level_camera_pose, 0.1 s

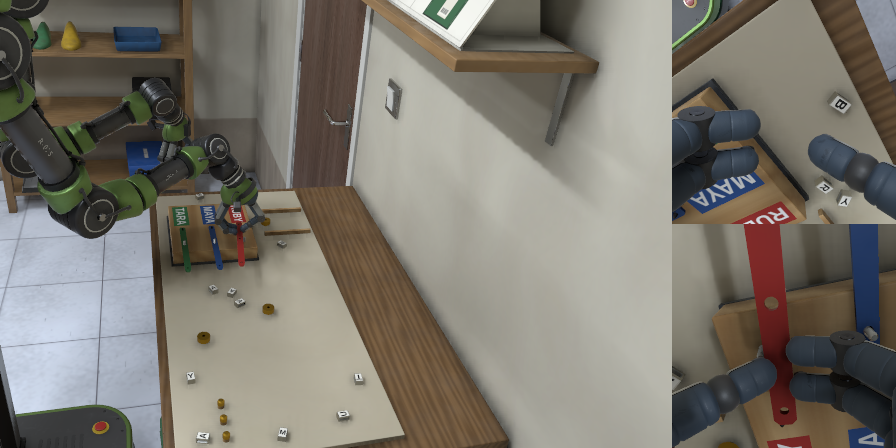R -164 870 1396, 0 100 -1, -99 0 -16, 6, tips 0 -13 129, 12 10 131, -12 10 131. L -363 820 1634, 3 100 -1, 38 -1 93, 26, tips 0 22 129, 12 -21 131, -12 -21 131. Base. Camera 957, 5 51 86, 100 -10 0
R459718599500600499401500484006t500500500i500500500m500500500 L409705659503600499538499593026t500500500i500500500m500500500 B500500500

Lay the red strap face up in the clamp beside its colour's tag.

R456717606500600500403500474000t500508496i500495496m500495497 L409705658503600500538499593026t500501500
